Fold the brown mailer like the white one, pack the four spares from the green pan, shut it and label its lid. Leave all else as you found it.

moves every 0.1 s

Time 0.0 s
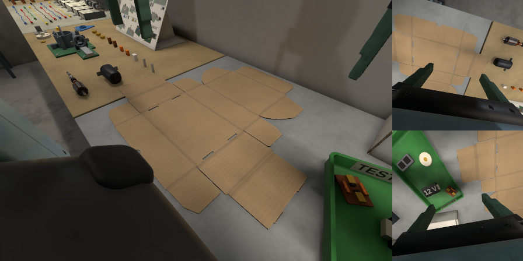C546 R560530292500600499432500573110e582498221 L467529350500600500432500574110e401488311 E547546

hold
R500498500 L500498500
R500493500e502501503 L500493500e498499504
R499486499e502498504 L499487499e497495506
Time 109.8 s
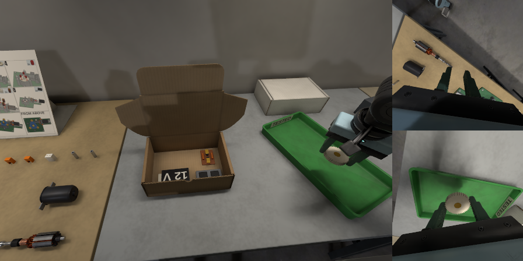C546 R594601321512598515423500564055e641546257 L379586258500600500413500450030e360553186 E495546

R447472508499488500500e481489540
R439486509499487500500e474491546
R435497509499486501500e468495548
R435500509500486501500e464494546
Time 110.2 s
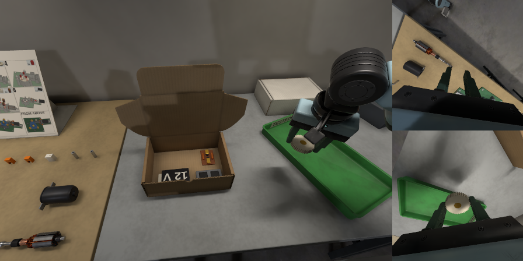C546 R569593324509598515412500548055e631542275 L379586258500600500413500450030e360553186 E495546

R435503509500486500500
R435500509500486501500
R435501509500486501500
R435501508500486501500e451498534
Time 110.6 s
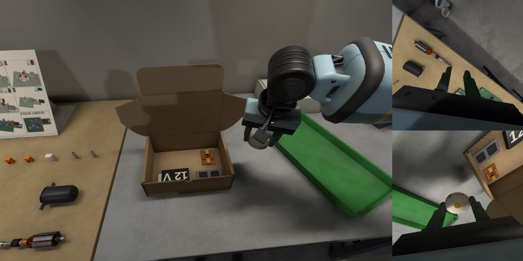C546 R538593328505599516404500526055e612541293 L379586258500600500413500450030e360553186 E495546

R435501508501486500500e448497530
R435501508501486500500e446498526
R435501507501486500500e446499521
R436502507501486500500e445501517
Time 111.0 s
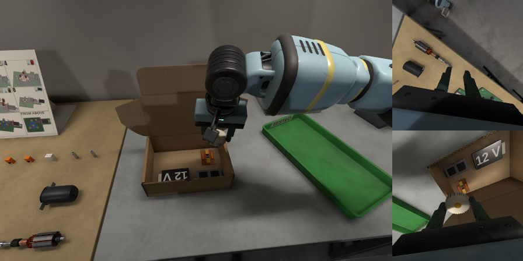C546 R510594331502598518400501506055e588540305 L379586258500600500413500450030e360553186 E495546

R439503509501486501500e447502512
R446508509501488501500e451505508
R463511507501492500500
R481514504501495500500
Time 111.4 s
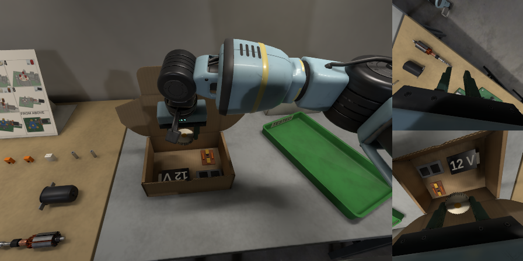C546 R490597334499598518400501490055e568541309 L379586257500600500413500450030e360553186 E495546

R494509503
R499503501
hold
hold
R501512500
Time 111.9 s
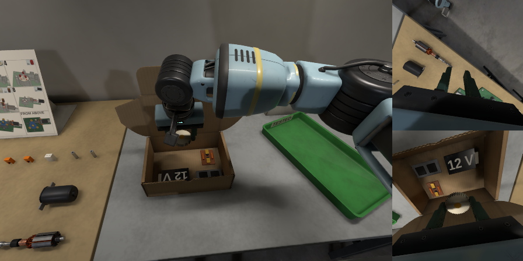C546 R489599334498598519401500489055e566543309 L379586257500600500413500450030e360553186 E495546

R501526501
R501541501
R500548501500499500500e498523499
R500545500
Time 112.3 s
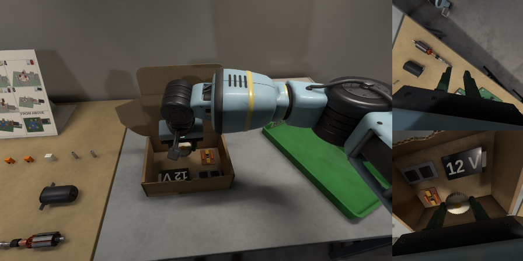C546 R489612335498598519401500489055e566551309 L379586257500600500413500450030e360553186 E495546

R500533500
R501521500
R500513500500500500510
R500506500500500500508
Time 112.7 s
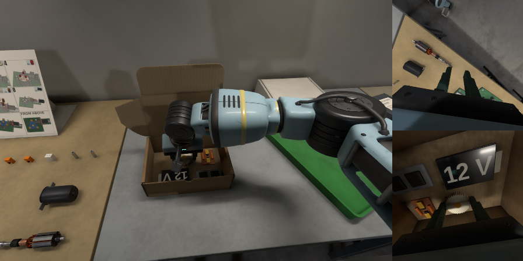C546 R489625335498598519401500488063e565557308 L379586258500600500413500450030e360553186 E495546

hold
hold
R500500499
R500489497
R501474494
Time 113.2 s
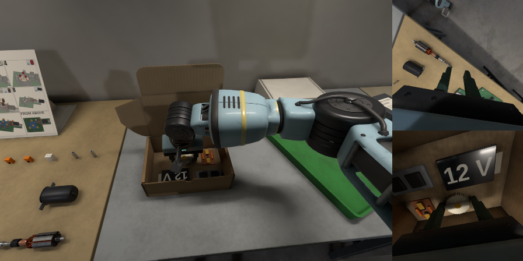C546 R489624334498598519401500488063e565556308 L379586257500600500413500450030e360553186 E495546

R501456494e505474502
R502445495e504468502
R508442495499499500500e510468500
R517449493498497499495e518473498
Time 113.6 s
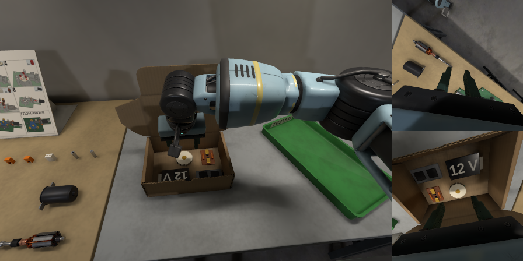C546 R491603332498598519401500488063e569545309 L379586258500600500413500450030e360553186 E495546

R535464490496494499500e532482496
R550482486495491498495e548492492
R558490483494490498500e553498488
R558491481494489498497e554497483
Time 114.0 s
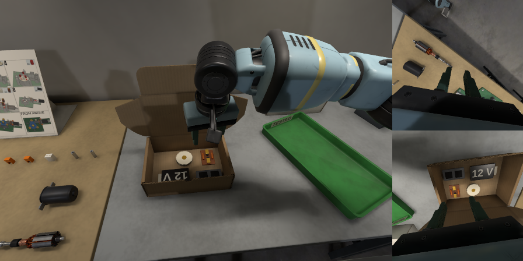C546 R510591326498599512403501476053e587539305 L379586258500600500413500450030e360553186 E495546

R557493480494489498500e553497479
R556492480494490498496
R553494480494491498500
R547494482495491499500
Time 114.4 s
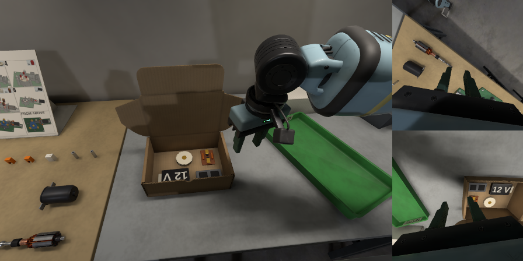C546 R533588318499600504408501462046e608539296 L379587258500600500413500450030e360553186 E495546

R536496486496493499500
R523497491497496499500
R511499496
hold
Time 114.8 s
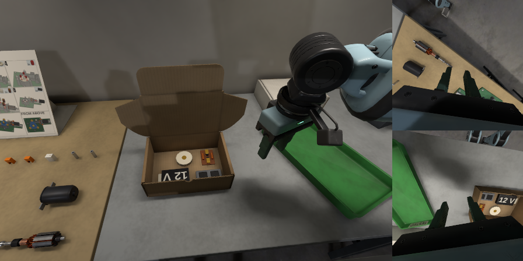C546 R545587314500600500410500455046e618540289 L379587258500600500413500450030e360553186 E495546

hold
hold
B496499500
B484497502
B468494504
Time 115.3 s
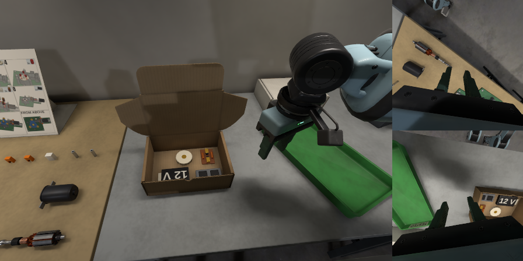C547 R545587314500600499410500456046e618540287 L379587257500600500413500450030e360552185 E495546

B455492505
B450491505
B454492505
B466494504
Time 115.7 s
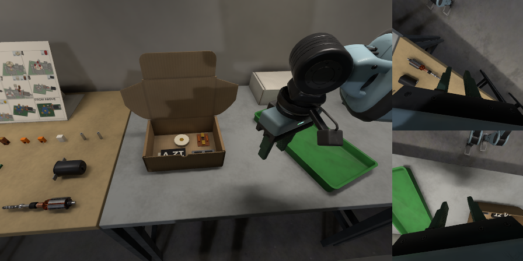C546 R544587314500600500410500456046e617540290 L378586258500600501413500450030e359553187 E495546

B483497502
hold
hold
hold
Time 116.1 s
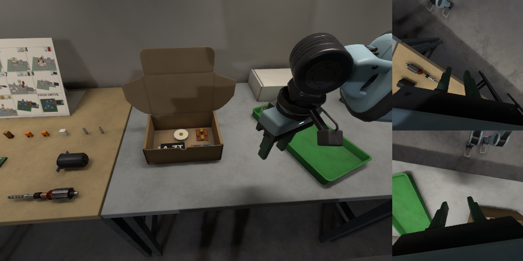C546 R545587314500600500410500456046e618540289 L379587258500600500413500450030e360553186 E495546

hold
hold
hold
hold
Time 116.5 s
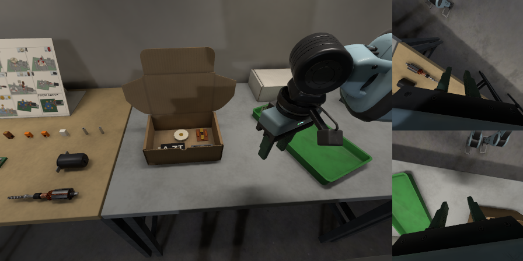C546 R545587314500600500410500456046e617540289 L379587258500600500413500450030e360553186 E495546

hold
hold
R500498505500497502500 L506497512501507497500
R500496512500493505500 L513495527501514494503
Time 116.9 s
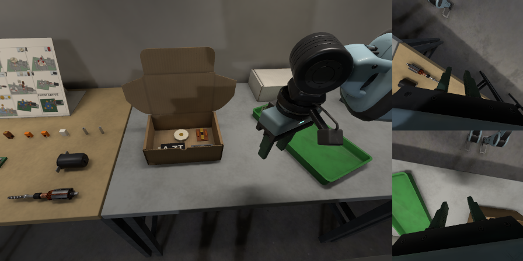C546 R544587315499600500411499454046e618540289 L379586260502600501412502453030e359552188 E495546

R500493522500488509500 L520492542502522491500
R500491529501484511500 L524490551504527489500
R500489533502482513500 L526489555506530488500
R500488533503481514500 L527489555507530488503
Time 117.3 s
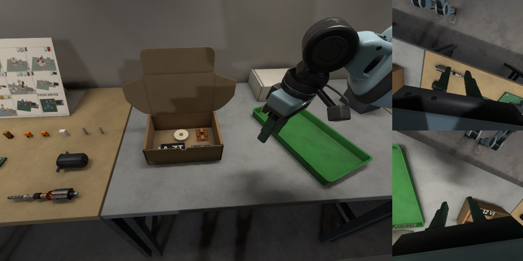C546 R544583326483599499424486436046e619542288 L389582280518598503402518489033e355546208 E495546

R500488534504481514500 L527489556508529488500
R499488534505481514500 L527489556510529489500
R499488534507482514500e496503504 L527490556512528489500e508487548
R499489534508482514500e494503505 L526489555513528488504e511487546
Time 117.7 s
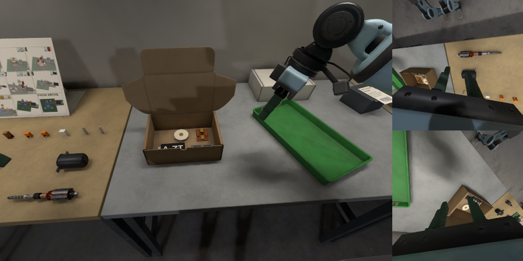C546 R544578340463593498449478417046e618544289 L401577304536593504412533534036e356540230 E495546

R500488533508482514500 L526488555515527489500
R499488534509482515500 L527489556516527489500
R499490534510483514500 L526490556517526489500
R499489534511484514500 L526489556518525489503
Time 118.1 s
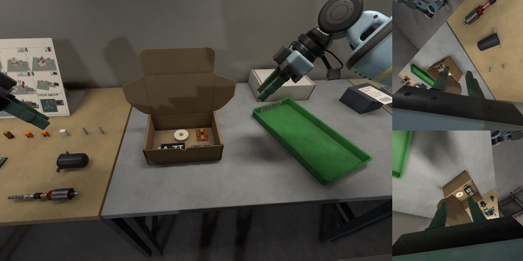C546 R543573355445583496477481405046e613547293 L412573328554584506440533573040e363538251 E495546

R498489533512485514500 L526489556520524489500e528503548
R496491533512485514500 L527489555521523490500e532503546
R491496532512487514500 L527491554521521491500e537505545
R486502529512489513500 L529493551520520491500e544507545
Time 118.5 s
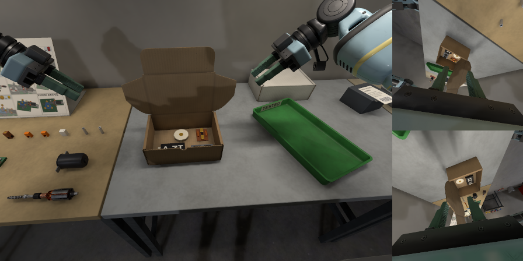C546 R541569369429570495502495400046e602549300 L423568352568572509473514595043e378539272 E495546

R482509519509492508500 L533503543517516492500e543510538
R480512509505496504500 L536512532513511494503e536512528
R484512503 L529517519508505497500e522511516
R490508500 L520514508
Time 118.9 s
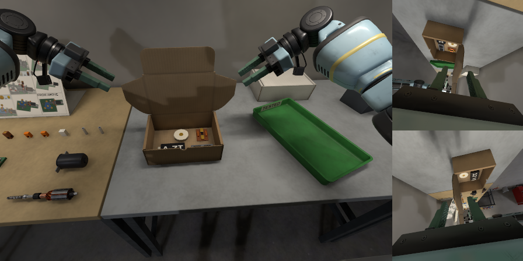C546 R534574374424564495509504401046e594552303 L437572366576564509491497600046e393544284 E495546

L509507502
R498502499500500500500 L503504500
hold
R500500500
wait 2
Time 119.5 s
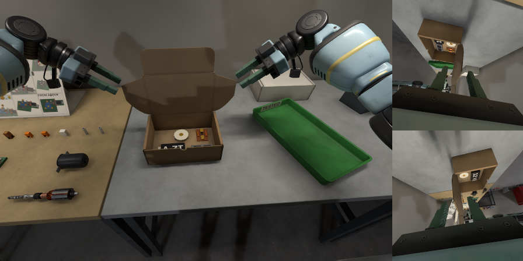C546 R532575375424564496509504401046e594553303 L440574367576564510490496599046e394545285 E495546

hold
L499499499
hold
hold
hold
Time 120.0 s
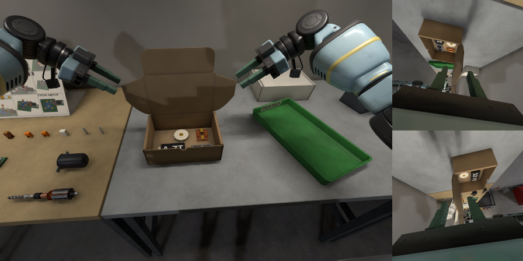C546 R532575375424564496509504400046e594553303 L439574367576564510490496599046e393545285 E495546

R495504501500500500495 L506504502500500500495
R489509501499500500487 L512509503499500500487
R484514501498500500500 L517514504498501500500
R482516502498500500497 L519516504498500500500
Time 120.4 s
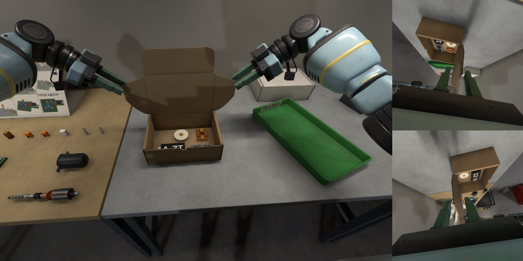C546 R528578375423564495509503400033e591554304 L444577368576564509491497600033e396547287 E495546

R485513501 L516513503
R490508500499500500470 L510507502499500500467
R496503500 L505503501
hold
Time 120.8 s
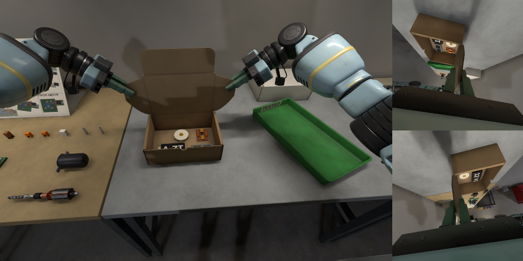C546 R524582375423564494509501400003e587556305 L449581369576564507491499600004e399549288 E495546

hold
R500500500500501500500 L500501500500499500500
R500500499500506499500 L500501498500494500500
R500500497500513499500e530505489 L500501496500488500500
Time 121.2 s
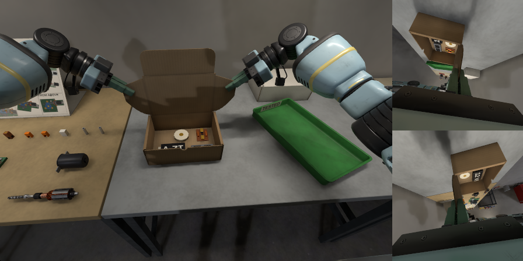C546 R524582375423564496506501400003e590557304 L449581369576564510487499599002e397549287 E495546

R500501493500519500500 L501501493500481500500e463498476
R500501491500523500500 L502501492500476500500e462493472
R499500491500525500500 L503501492500474500500e468489474
R498500492499526500500 L503500492500475500500e476485478
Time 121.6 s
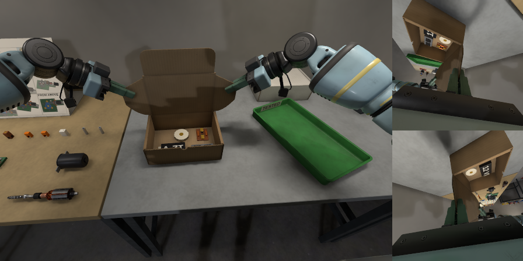C546 R523582372426564521474502404003e606558296 L450580366569564534456499590002e382546276 E495546

R497500493499524500500 L504500493500477500500e485478485
R497500493499522499500 L504500494500478500500e492471490
R497500494499521499500 L505500494500479500500e497470493
R496500495499519500500 L505500494499481500500e502472497
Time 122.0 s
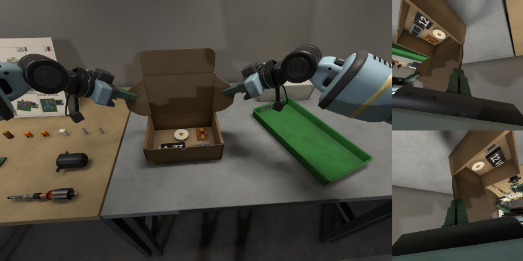C546 R522582369435564542446501416003e613555292 L451581363556564554432498573002e377536271 E495546

R496501496499518500500 L505500495499483500500e504481500
R495501495499519500500 L506501496499482500500e503499503
R495501495499520500500 L507500497499480499500e505508507
R493502495499522500500 L507501497500477499500e509509511
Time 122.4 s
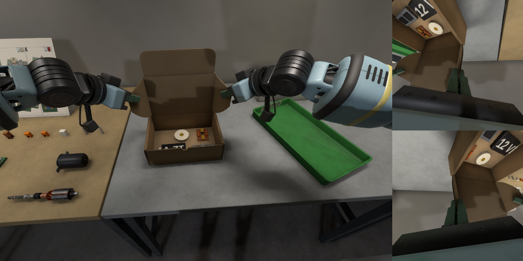C546 R520582366452564561422501438003e612554293 L454581361536564568412499548002e379533272 E495546

R492501496499524500500 L508500498500476499500
R492501496500525500500 L509500499500475499500
R491502496500525501500 L509500499501475499500
R491503495502524501500 L509501497503475499500e529500522
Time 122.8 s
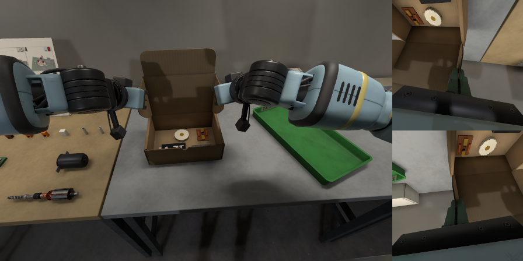C546 R517582364477563575404501471003e602556299 L457581359509563577401499512002e387535279 E495546

R492504493505524502500 L509503495506476499500
R494508489512519503500 L508506490513480499500
R498514482522511503500e492522500 L506512482523489500500
R501518478529503502500e504527493 L503516478529497502500e506529506
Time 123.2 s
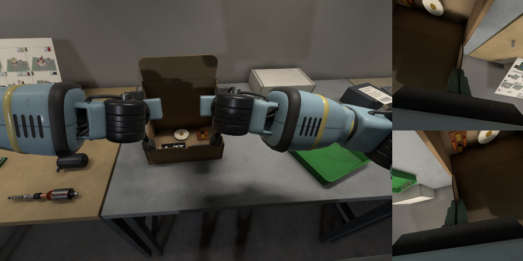C546 R515584359497546589400498498003e593562302 L461584355486546588401501484002e396540286 E495546

R503520479529498501500e509529489 L501519479529503503500e503531503
R503519483525496500500e508525489 L501517483525504503500e504528502
R502516489519497499500 L501514488519503503500e505523502
R501510494512499499500 L501508493512502501500e505515501
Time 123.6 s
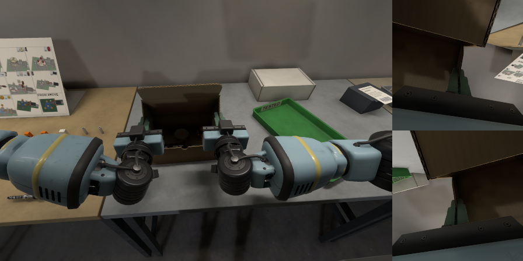C546 R516591352492510599400498493003e596572298 L461590348489510599401501488002e398551287 E495546

R500505497 L501504497505501500500
R500502499501500499500
hold
hold
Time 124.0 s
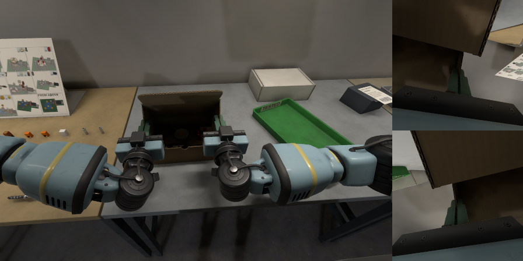C546 R516593351492505600400498492003e596574297 L461592347489506599401501489002e399553288 E495546

R500501500500500499523
hold
hold
hold
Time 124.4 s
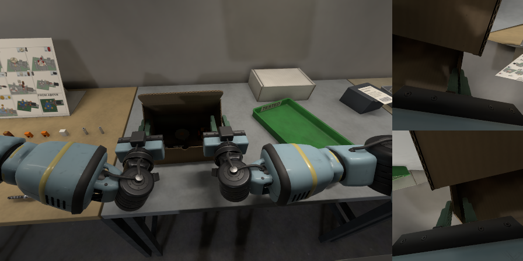C546 R516593351492506600400499492026e596574297 L461592347489506599401501489002e399553288 E495546

R501499494
R503498480499500500500
R512495474494497497509
R527488482484492493500e543471487
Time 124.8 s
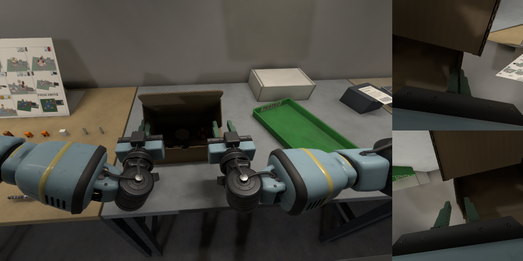C546 R519591344489513599401502489035e600574296 L461592347489506599401501489002e399553288 E495546

R536483493478487489511e557451479
R534483501477485486500e553447474
R528483505479485484509e540450475
R518482507480486482500
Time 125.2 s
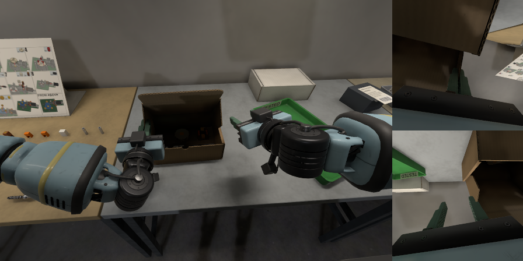C546 R533584344476547585408516465052e621553286 L461592347489506599401501489002e399553288 E495546

R511482507481486479509
R508482508482484478500
R508483508481482478500
R505481508482479478509
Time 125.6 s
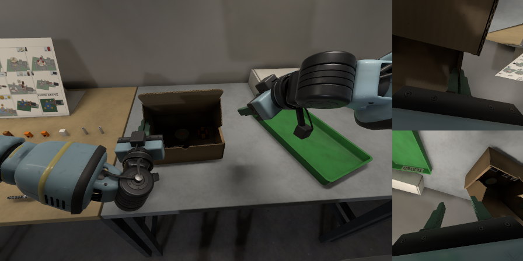C546 R537576348478574563427531438068e622537285 L461591347489506599401501489002e399553288 E495546

R499478511485475476500
R491475514488472474508
R484473517491470472500
R476472518493469473507e448470524
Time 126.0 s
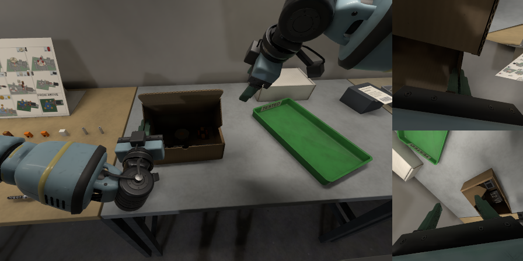C546 R532565355488590542474538411084e609525292 L461591347489506599401501489002e399553288 E495546

R468473517494469476500
R459478512495475482500
R447489504497487490500
R440497497e446493511
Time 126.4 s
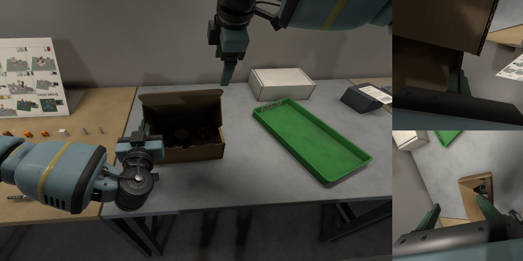C546 R512557358497594533508533406086e584516301 L461591347489506599401501489002e399553287 E495546

R440501494e449495507
R449500495501500500500e456498504
R464501497e468498501
R479500498e481499500
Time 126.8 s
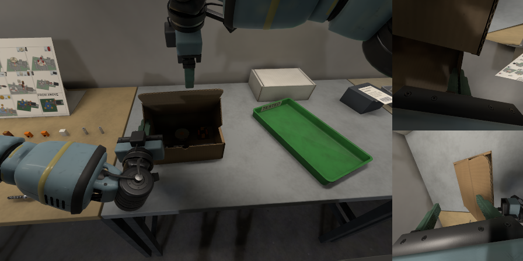C546 R493558356498594534509534406086e565515303 L461591347489506599401501489002e399553288 E495546

R491501499
hold
hold
hold
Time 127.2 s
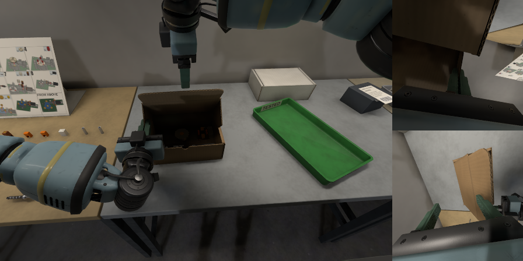C546 R492557356497594534508534406086e562515303 L461591347489506599401501489002e399553287 E495546

R502503493499499500500
R503508487499498500500
R502511486497498500500
R500514487495499500500
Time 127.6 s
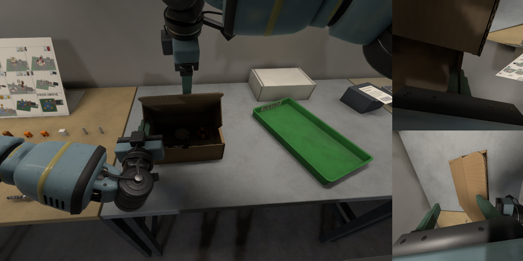C546 R492561351496595531510532406085e565515303 L461591347489506599401501489002e399553288 E495546

R498517488494500499500
R497521489494500499500
R497524492494500500500
R496526494494500500500e496511504
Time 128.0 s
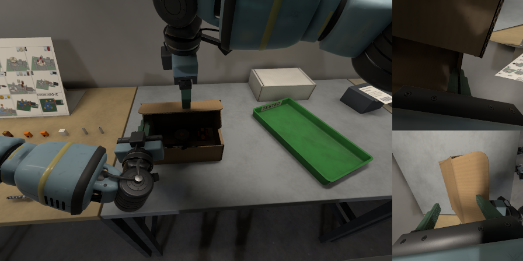C546 R492569347498597522511523403085e565519305 L461591347489506599401501489002e399553287 E495546

R496525498494500500500e494509503
R495523501495500500500e492513504
R495522503495500500500e491514504
R495518505496501500500
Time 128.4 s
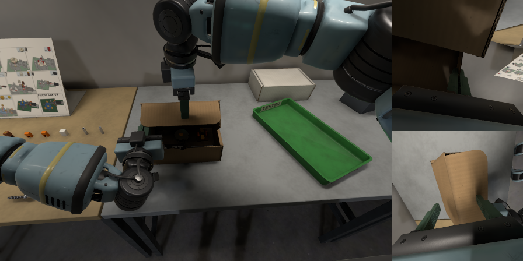C546 R491578347499599514511514402086e562524306 L460592347489506599401502489002e399553288 E495546

R495517506497501500500 L502499499
R496513506497500500500
R497508504
R498504502
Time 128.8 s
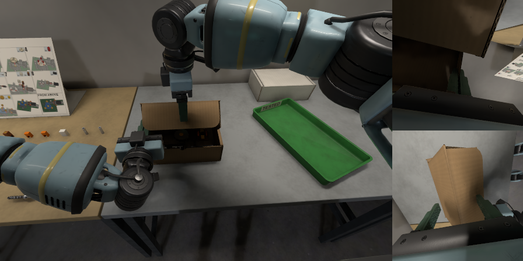C546 R490581349500600509512509401086e558528307 L461592347489506599401501489002e399553287 E495546

hold
hold
L502499499500501501520
hold
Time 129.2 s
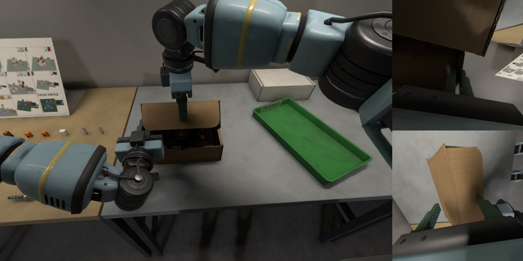C546 R489582349499600510512510401086e558528307 L461591347489506599401501489016e399553288 E495546

hold
hold
L500501495
L501500486
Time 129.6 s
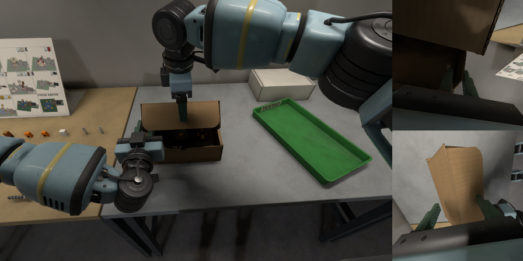C546 R489582349499600510512510401086e558528307 L461591345490506599401501490022e399553288 E495546

L500500478498502500500e495499497
L498500474494506501497e487492493
L495501481491510502500e476484487
L492503493488515503500e465477478
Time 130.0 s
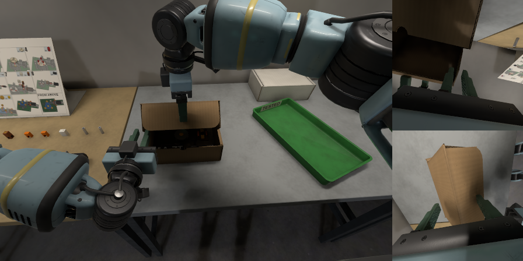C546 R489582349499600510512510401086e558528307 L460591336501515599400498501019e393550285 E495546

L489504502487518503496e458477469
L489505504488520503500e455485462
L489505503491522502497
L489504503493523501500e466494460
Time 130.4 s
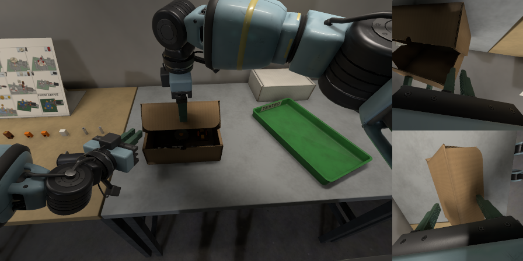C546 R489582349499600510512510401086e558528307 L455593338529531591405497531012e376543270 E495546

L492506505495522500496e473501466
L496508509497521499500
L502514513498517499493
L510520518
